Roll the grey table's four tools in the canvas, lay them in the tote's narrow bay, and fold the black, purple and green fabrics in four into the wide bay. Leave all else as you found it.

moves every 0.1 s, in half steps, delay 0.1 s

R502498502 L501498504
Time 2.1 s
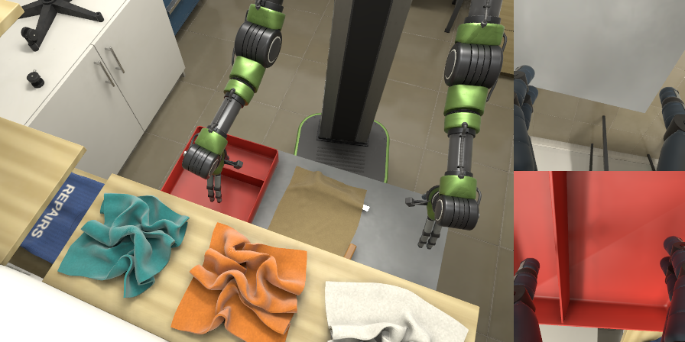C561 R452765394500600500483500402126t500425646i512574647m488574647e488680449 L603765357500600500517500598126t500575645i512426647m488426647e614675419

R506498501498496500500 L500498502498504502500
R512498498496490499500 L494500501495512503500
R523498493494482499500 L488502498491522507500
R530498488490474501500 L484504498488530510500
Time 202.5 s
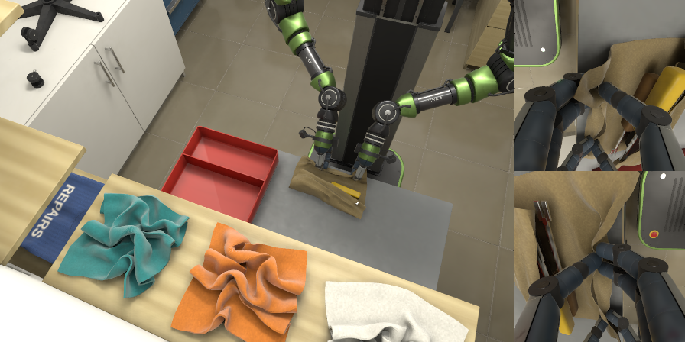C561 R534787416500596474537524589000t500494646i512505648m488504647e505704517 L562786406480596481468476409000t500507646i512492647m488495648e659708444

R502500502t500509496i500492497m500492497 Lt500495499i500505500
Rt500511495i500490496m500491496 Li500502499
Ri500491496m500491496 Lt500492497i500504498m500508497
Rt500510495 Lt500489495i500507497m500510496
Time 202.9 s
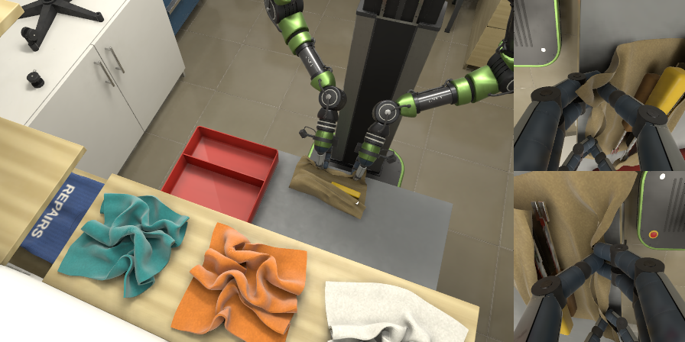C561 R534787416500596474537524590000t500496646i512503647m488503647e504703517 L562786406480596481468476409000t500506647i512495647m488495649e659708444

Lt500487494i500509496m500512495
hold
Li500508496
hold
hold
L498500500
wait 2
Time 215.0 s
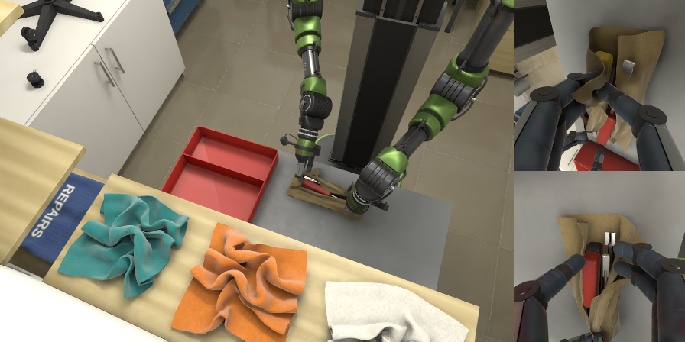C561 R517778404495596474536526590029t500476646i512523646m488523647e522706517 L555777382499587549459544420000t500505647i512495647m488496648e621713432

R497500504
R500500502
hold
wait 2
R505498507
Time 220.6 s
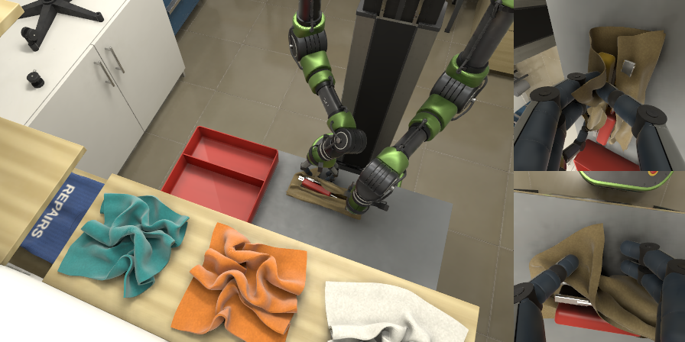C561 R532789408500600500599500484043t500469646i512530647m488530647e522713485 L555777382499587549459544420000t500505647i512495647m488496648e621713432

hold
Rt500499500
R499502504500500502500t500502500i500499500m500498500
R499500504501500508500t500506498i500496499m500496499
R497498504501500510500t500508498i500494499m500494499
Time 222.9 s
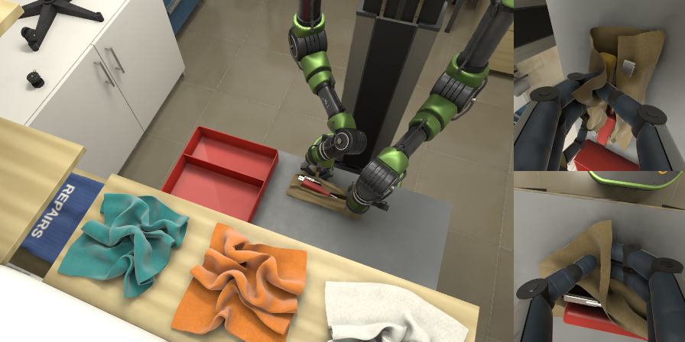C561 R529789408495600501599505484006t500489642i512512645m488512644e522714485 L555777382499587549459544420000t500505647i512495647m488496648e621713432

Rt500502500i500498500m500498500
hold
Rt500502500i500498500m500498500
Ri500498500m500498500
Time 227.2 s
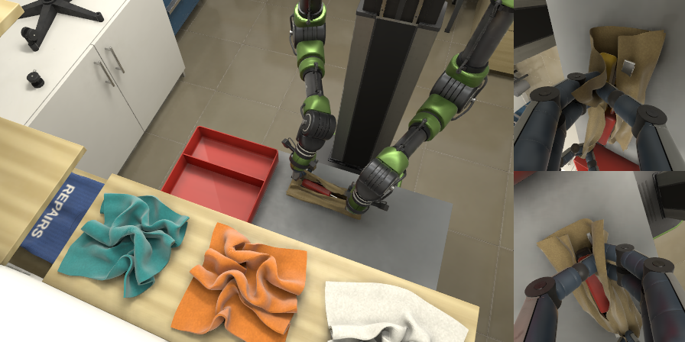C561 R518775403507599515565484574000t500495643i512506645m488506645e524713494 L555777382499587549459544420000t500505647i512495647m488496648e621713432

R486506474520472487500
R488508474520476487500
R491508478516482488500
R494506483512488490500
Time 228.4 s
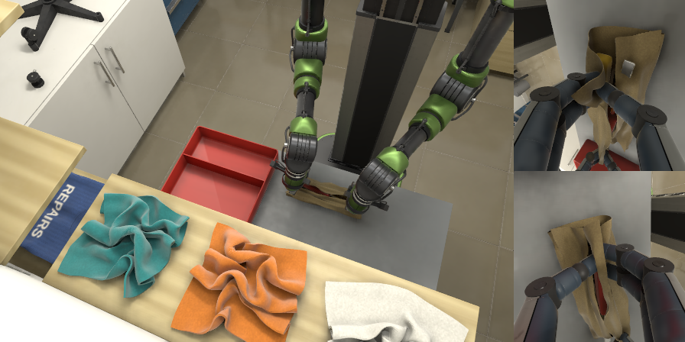C561 R514777396513593535543463582000t500495643i512506645m488506645e524714477 L555777382499587549459544420000t500505647i512495647m488496648e621713432

hold
hold
hold
hold
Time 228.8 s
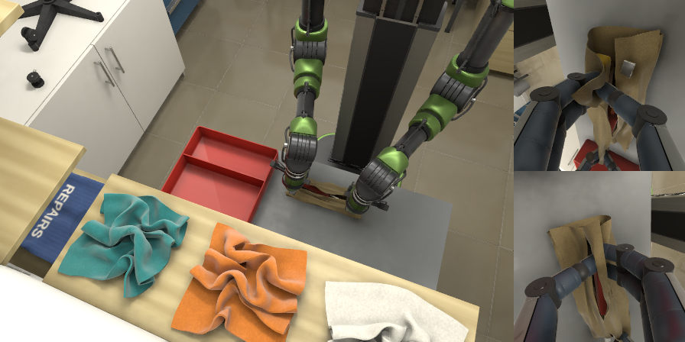C561 R514777396513593535543463582000t500495643i512506645m488506645e524714477 L555777382499587549459544420000t500505647i512495647m488496648e621713432

R497500492496498499500 L495500491494498501500
R493500481492496499500t500497500i500503500m500502500 L491500480488498500500t500495496i500502498m500504497
R491500476488494500500t500486502i500513502m500513502 L490500474482498499500t500511499i500489500m500488499
R493500477488494500500t500477503i500520502m500520502 L489500476482498499500t500523499i500484500m500479499
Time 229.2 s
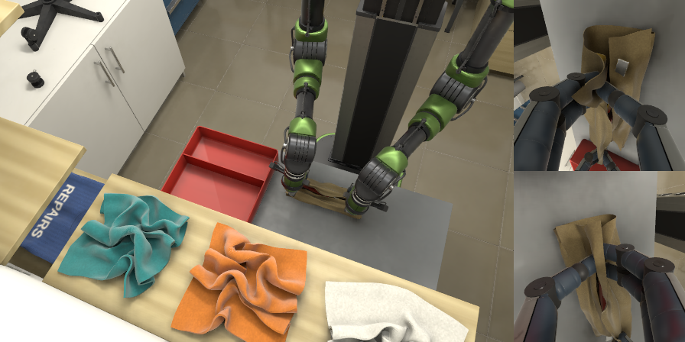C561 R514777394513594532542465584000t500494643i512507645m488507645e524714477 L553777380499589545460541418000t500505646i512494647m488496648e621713432

R495500479488492500500t500479503i500519502m500519502 L491502478482496499500i500478500m500480499
R495500479488494500500t500487501 L491502478482496499500t500517499m500483499
R495502477488494500500i500506500 L491502476482498499500t500507500
R495502477488494500500 L490502474482498499500t500503500i500496500m500495500
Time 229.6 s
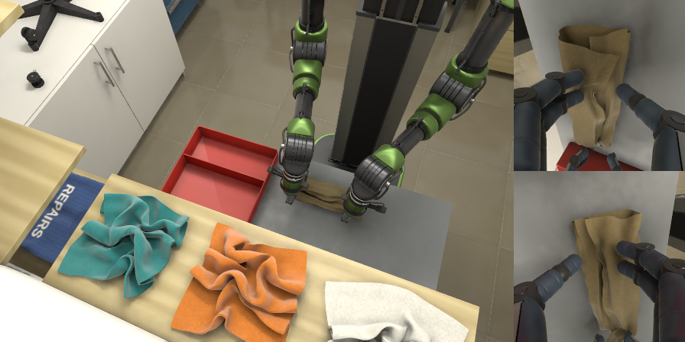C561 R512778390512596526538472588038t500472646i512527647m488527647e524714477 L552777375498594535462532413036t500528645i512474646m488475646e620713432

R494502475488494500500 L488502474482498499500
R494502475488494500500 L488504474482498499500
R494504475490496501500 L489504476486498500500
R493504477 L491504476
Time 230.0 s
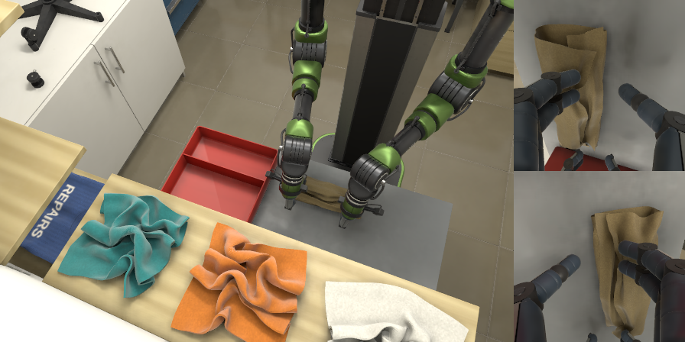C561 R511778385511597520535478591040t500471646i512528647m488528647e524714476 L549778370498597525463522410040t500529646i512472646m488472647e619713432

R493500481 L493500481
R494496485500500500500 L494496483
R497490492 L499492494
R500486500 L500486500
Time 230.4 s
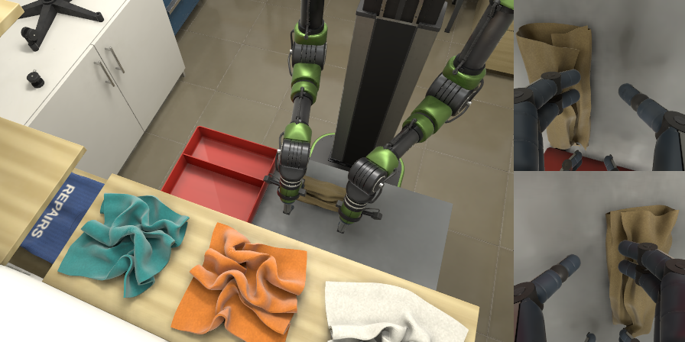C561 R510779381511598518535479591040t500471646i512528647m488528647e523713473 L548778367498597523463521409040t500529646i512472646m488472647e618713430

hold
hold
R502498502 L502498502
hold
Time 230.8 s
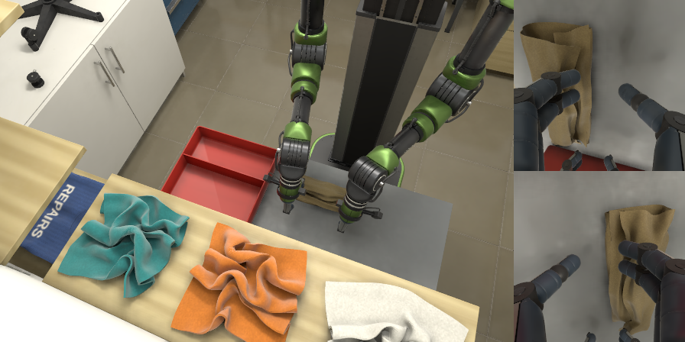C561 R510777382511598518535479591040t500471646i512528647m488528647e523713473 L548777367498597523463520409040t500529646i512472646m488472647e618713430

hold
R504500503504500499500t500492500i500508500m500508500 L500498502504502499500t500508500i500491500m500492500
R506500503508500497500t500484500i500516500m500517500 L501498506508502497500t500517500i500483500m500483500
R509500505515500496500t500481500i500519500m500519500 L501500508513502494500t500519500i500481500m500481500
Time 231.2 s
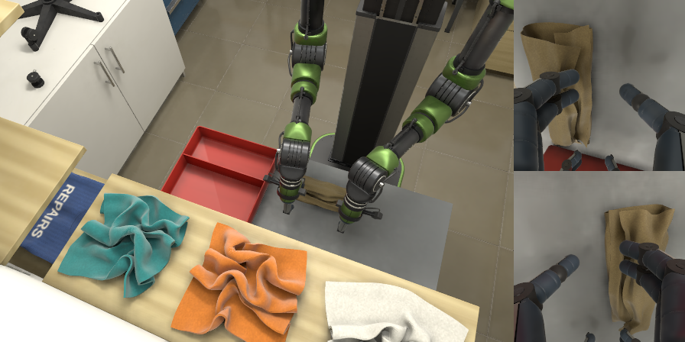C561 R510777382511597519535478591046t500468646i512531647m488531647e523713472 L548777367499597524463522410047t500533646i512469646m488469647e617713430

R509498505517500494500 L501500510517502492500
R511500506521498495500 L499500510520502491500
R511500508521498493500 L498500512522502491500
R513502508521500493500 L500502514520502491500
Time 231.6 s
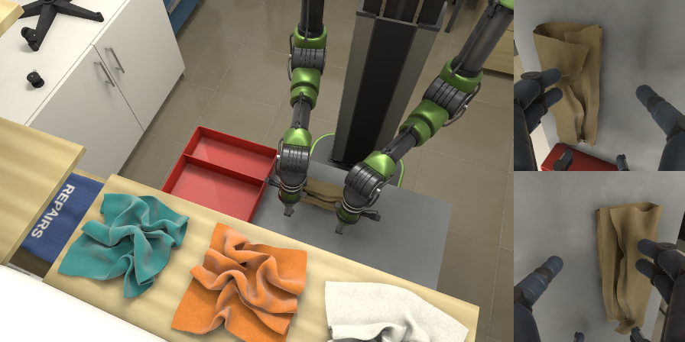C561 R512777382514594530533467588078t500451646i512547647m488547647e522713468 L548777369504594534463533413079t500549646i512453646m488453647e614712426

R512502512521500493500 L502504514520502491500
R512504512521500495500 L504506517519502493500
R510506514519500495500 L504506517519502493500
R510510516515500494500 L506508517515502494500
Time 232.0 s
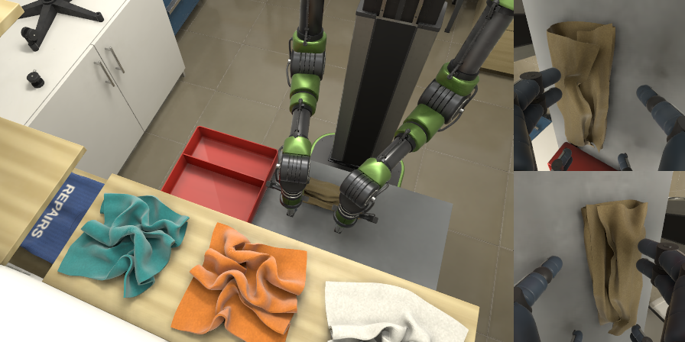C561 R514778384518589542532454583079t500451646i512548647m488547647e522712462 L548778371509589545464545418080t500549646i512452646m488452647e610711422

R508512517513500496500 L506512517513500496500
R508512517511500496500 L506512517511500496500
R506512515508500497500 L506512517508500497500
R506510515507500497500 L506510513507502497500
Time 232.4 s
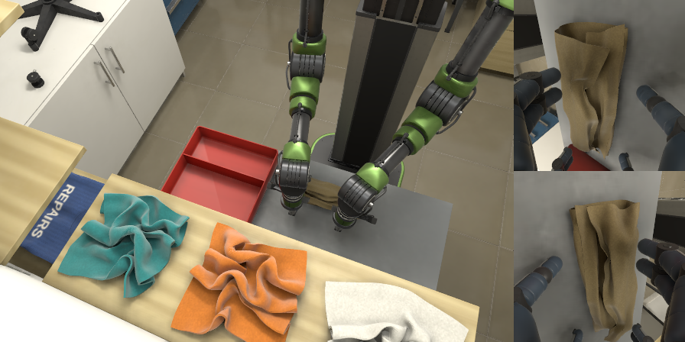C561 R515780387521585549530447579079t500451646i512548647m488547647e521711459 L549780374512584552465553422080t500549646i512452646m488452647e608710420

R504508511504500499500 L504508511
R503504507504500499500 L503504507504500499500
hold
hold
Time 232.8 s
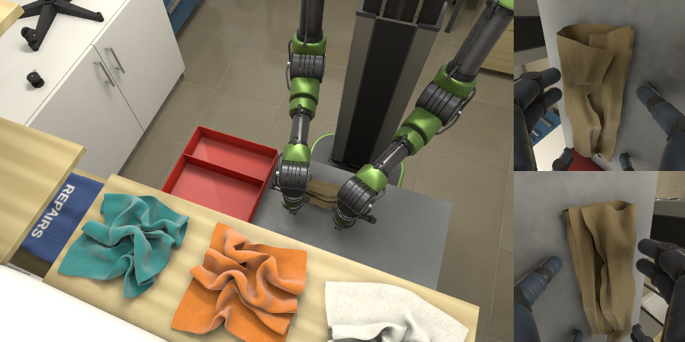C561 R516782389522583552529444578079t500451646i512548647m488547647e521711459 L550781376513583555466556424080t500549646i512452646m488452647e608710420

R500498502
hold
L502498502
R501494504 L501492504
R503486505 L503486505
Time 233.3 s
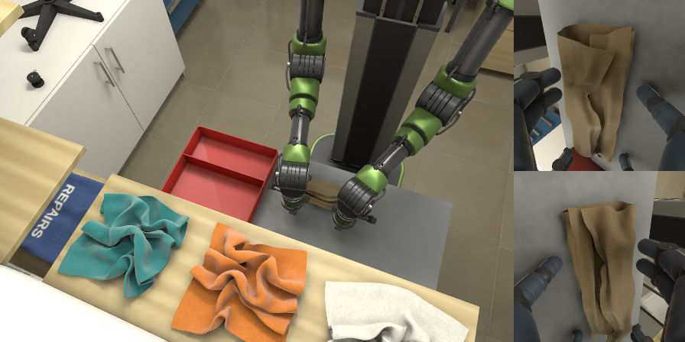C561 R516781389522583552529444577079t500451646i512548647m488547647e521711458 L550781376513582555466556424080t500549646i512452646m488452647e608710419

R503478507 L503480507
R505474509 L505474509
R506474515 L506474515
R507478519 L507478521
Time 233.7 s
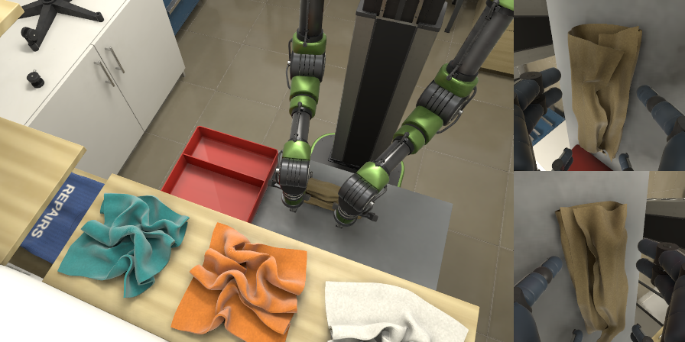C561 R516778390522583552529444577079t500451646i512548647m488547647e521712460 L550778377513583555466556424080t500549646i512452646m488452647e609710421

R510484526 L508486525
R512492530 L512492528
R512500530 L510500528
R510510526 L510508526
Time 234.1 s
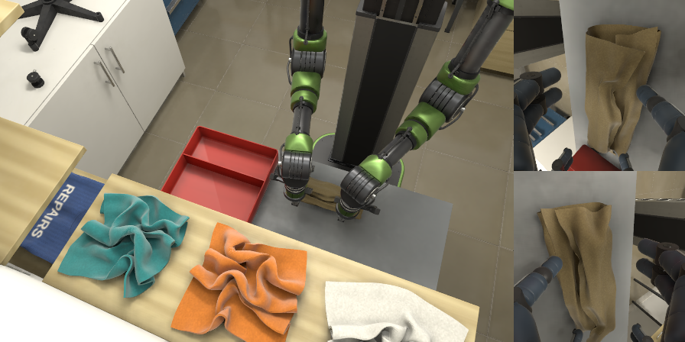C561 R518776394522583552529444578079t500451646i512548647m488547647e522712464 L552775381513583555466556424080t500549646i512452646m488452647e611711424

R508518517 L507518519
R504524511 L504524511
R501524506 L501524506
R502518502 L501518504
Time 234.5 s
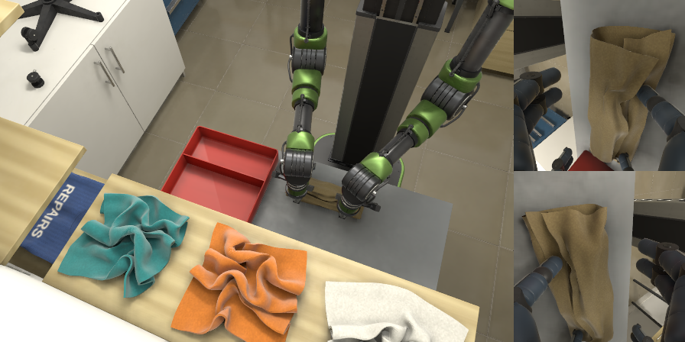C561 R519779397522583552529444577079t500451646i512548647m488547647e523713467 L553779384513582555466556424080t500549646i512452646m488452647e613712426

R500512502 L500512502
R502506502 L502508500
R502506502 L502506500
R502506502 L502506502
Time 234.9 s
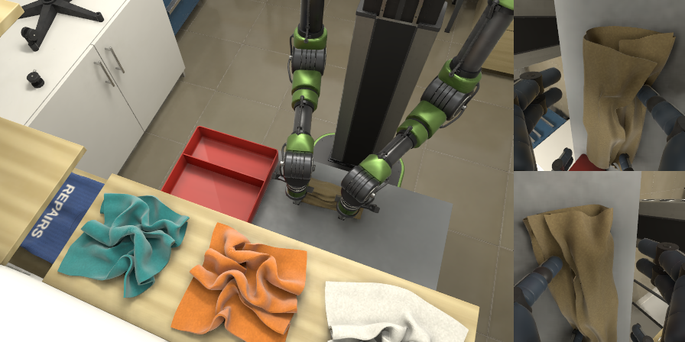C561 R519781397522583552529444577079t500451646i512548647m488547647e523713467 L553781384513582555466556424080t500549646i512452646m488452647e613712426

R500508502 L500508502
R500508502 L500508502
R500508502 L502508502
R502508502t500498500 L502508502
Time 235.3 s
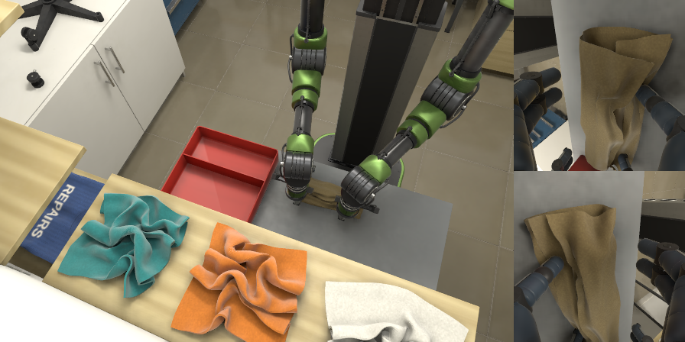C561 R519782397522583551529444578077t500453645i512548647m488547647e523713467 L553782384513583555466556424078t500548646i512452646m488452647e613712426

R500508500t500497500 L502506498
R499506496t500496500 L503506494t500503500
R497506492t500494500 L502504488t500505500
R496504485t500493500 L502504484
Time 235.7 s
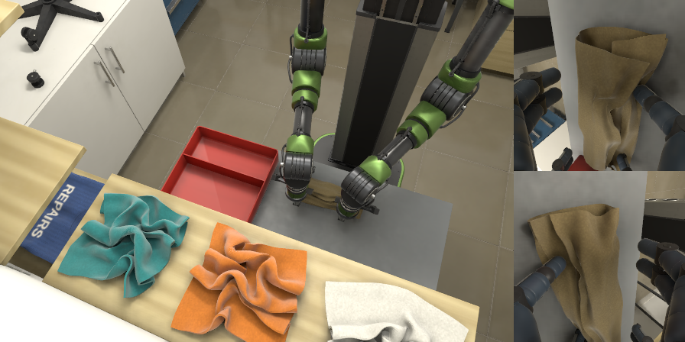C561 R519783396521583551529445578075t500455645i512548647m488547647e523713466 L553783383513583554465555424075t500545646i512452646m488452647e613711425

R495504481t500491500 L501504480t500508500
R495504481t500490500 L501504478t500508500
R495504481t500489500 L501504478t500509500
R495504481t500488500 L501502478t500511499
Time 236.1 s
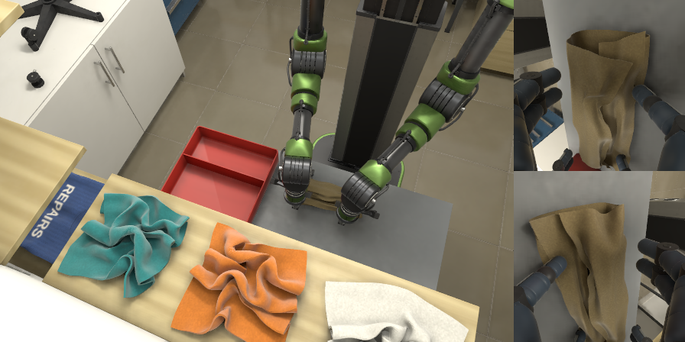C561 R518783393521583551529444578074t500456645i512548647m488547647e522712463 L552783380513583555465555424075t500544646i512452646m488452647e611711423

R494504483t500487500 L503504482
R496504489t500487500 L502504486t500512499
Rt500486499 Lt500512499
Rt500486499
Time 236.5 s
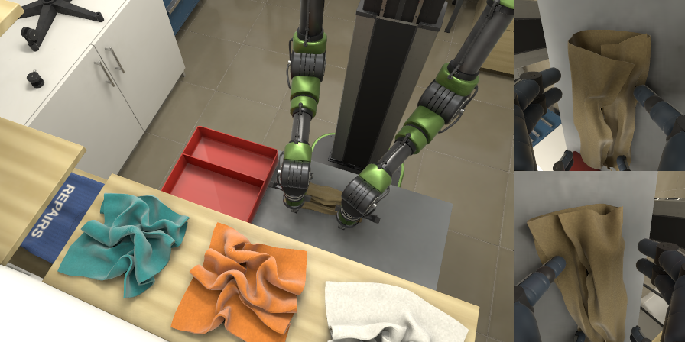C561 R517782390521583551529444578076t500454646i512548647m488547647e522712460 L552782377513583555465555424077t500546645i512452646m488452647e610710421

R500506500t500485499 Lt500512499
Lt500513499
Rt500485499
Rt500485498 Lt500513500
Rt500484498
Lt500513500
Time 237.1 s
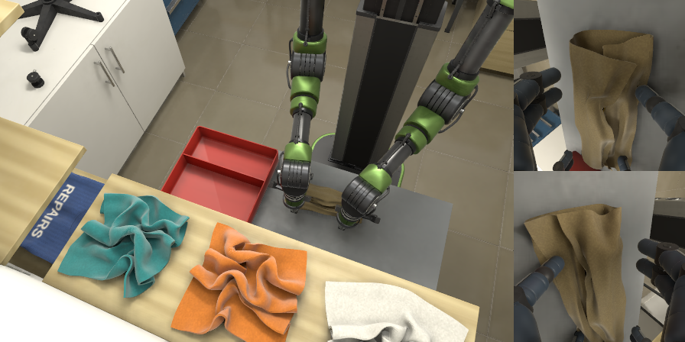C561 R517782390521583551529445578078t500453646i512548647m488547647e521711459 L552782376513583554465555424078t500548645i512452646m488452647e609710421

hold
Rt500482498i500503500m500504500 L502506500t500516498i500497500m500497500
R502502502500500500500t500472496i500512500m500512500 L502500500500500500500t500526496i500488500m500489500
R501494504t500463493i500518500m500519500 L502494502t500535494i500481500m500482500
R505484507498500498500t500461491i500516500 L501484506500500502500t500535493m500484500
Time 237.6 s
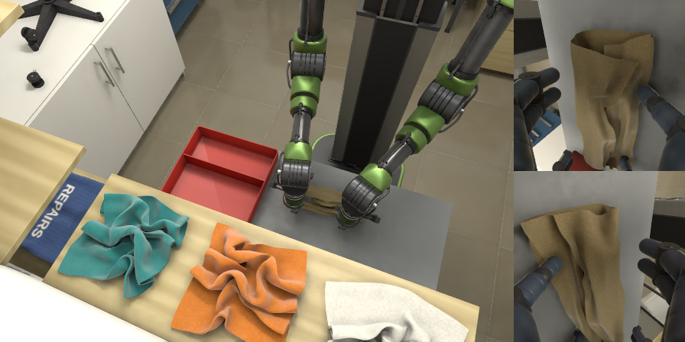C561 R517782390521584550529445578085t500449646i512551647m488551647e522712460 L552782376513583554465555424085t500551646i512449647m488449647e610710421

R505480507498500498500t500467490 L501478510500500502500t500531492
R509480509496500497500m500503499 L498478514497500504500t500521492
R511478510494500497500t500493496 L498476516495498507500t500507497
R514478514490500499500t500511505 L499480520493498509500t500487505
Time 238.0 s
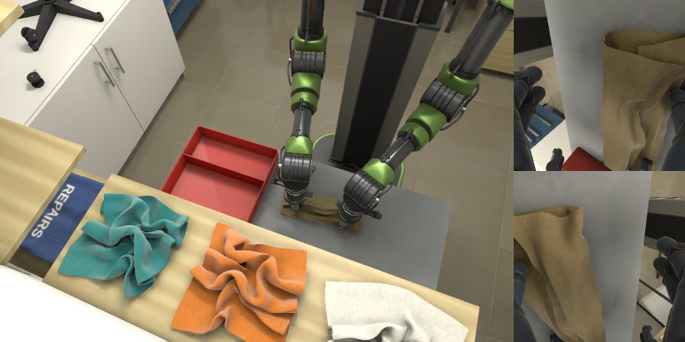C561 R518778391521585548529448580126t500412638i512567647m488566647e522713463 L552778377511584552464553423126t500586639i512433647m488434647e612711424

R518484517488502498500t500519508 L503484523493498509500t500482507
R518488517486502498500t500518508 L501490520491498509500t500484506
R516492515486502498500t500512504 L499492518490498511500
R512494512486500498500 L499494518490498511500
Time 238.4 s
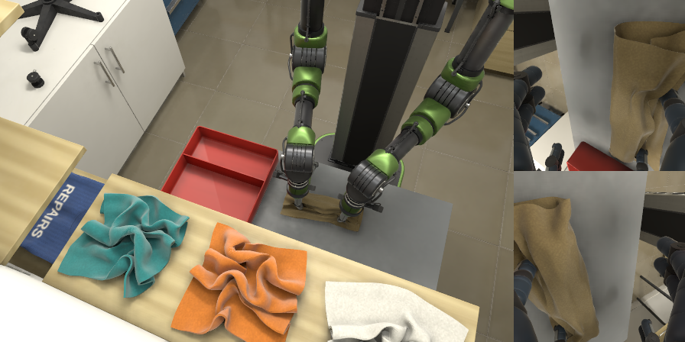C561 R520775393523588542529453583123t500426644i512567647m488567647e523713470 L552775381506587548462547420121t500572645i512433647m488433647e616713429

R513496510486500498500 L499494518490498511500
R514496512486500500500 L501496520491498509500t500499500
R516496516486502500500 L503498523491498509500
R517500523488502502500 L504500525491498509500
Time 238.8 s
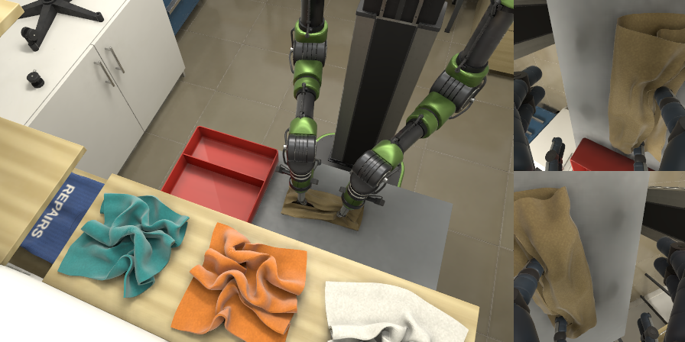C561 R523775394523591534529460587118t500432645i512567647m488567647e524714477 L552774383500590543461539417119t500569646i512433647m488433647e621713434

R515504524488502502500 L506504527489498506500
R513506522490502502500 L505506523489498504500
R510506518492500501500 L503506519492498503500
R504508511496500501500 L502508510
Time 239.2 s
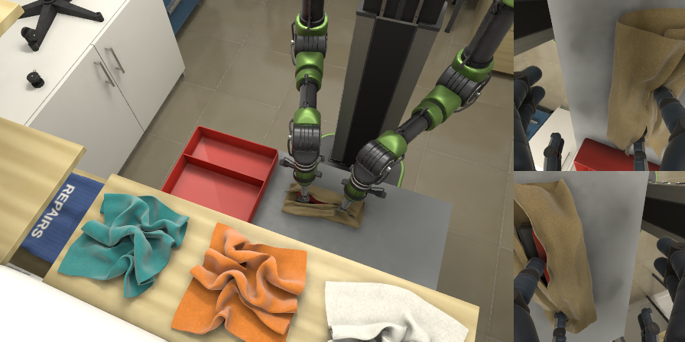C561 R525775398522594527531467589118t500432645i512567647m488567647e525714485 L552775388495593537460532414118t500568646i512433647m488433647e627714439

R503510505 L501510506
R502514502 L501514504
R502516502 L502516502
R502518502 L502518502
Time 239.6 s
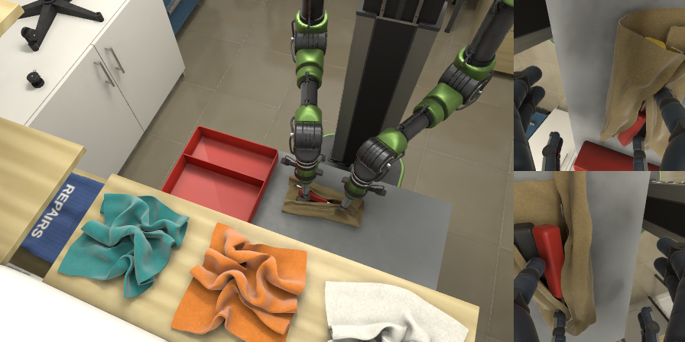C561 R526777399522594525531469590118t500432645i512567647m488567647e525713487 L552777389495593535461530413118t500568646i512433647m488433647e628714440

R502520502 L502520502
R501524504 L502522502
R501528506 L500520502
R501530508 L500518500
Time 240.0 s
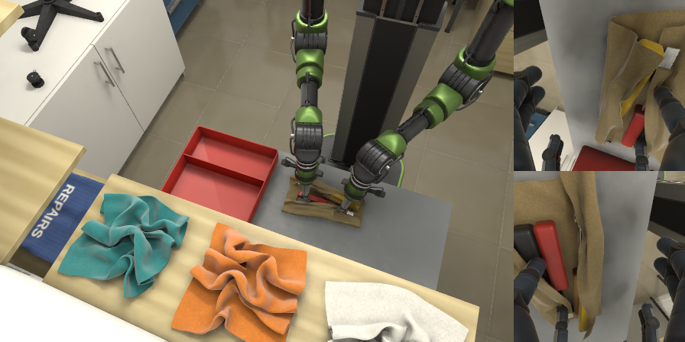C561 R526779398521595523531472591117t500433645i512567647m488567647e525713487 L553780389494593535461530413118t500568645i512433647m488433647e628714440

R501532508 L500516500
R499530506 L498516498
R498530502 L497514493
R495528493 L496514485
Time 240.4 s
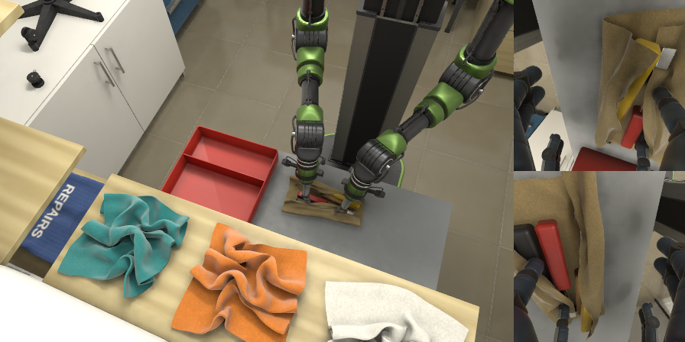C561 R526779398520596519532476592119t500431644i512567647m488567647e525713489 L552781389493594533460528412117t500567646i512433647m488433647e628713440

R492526487t500502502 L495514479t500502500
R492526487t500505503 L493514477t500503500
R490526484t500504503 L494516475t500505499
R491522480 L492514475
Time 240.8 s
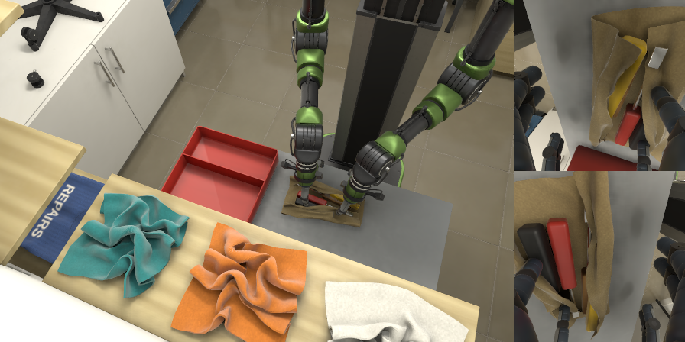C561 R525780395520596519531476592121t500429644i512567647m488567647e525713486 L551781386493595532460527412116t500566646i512433647m488433647e627714439

R490522482t500503501 L491512476509500495500
R490524482t500499500 L491514476t500504499
R489524480t500496499 L491514476511502496500t500506498
R489524480515500496500t500492498 L490516474t500507498
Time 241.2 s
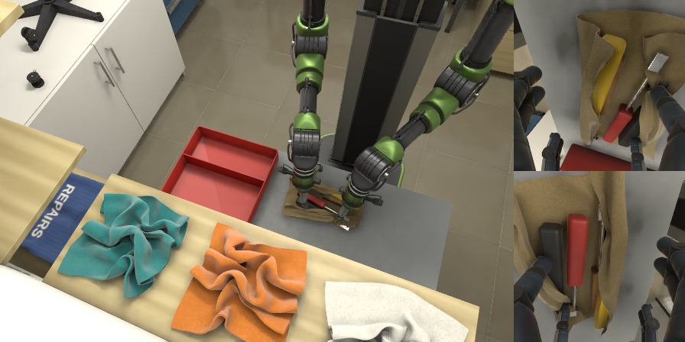C561 R523780391520596519531475592110t500439648i512567647m488567647e524714481 L550781382493594532460527412114t500565646i512433647m488433647e624714436

R489524480t500491498 L490516474t500507498
R490522482515500496500t500490498 L489516476t500508498
R491522480t500489497 L491518476t500509498
R492520483t500492498 L493520481t500508498
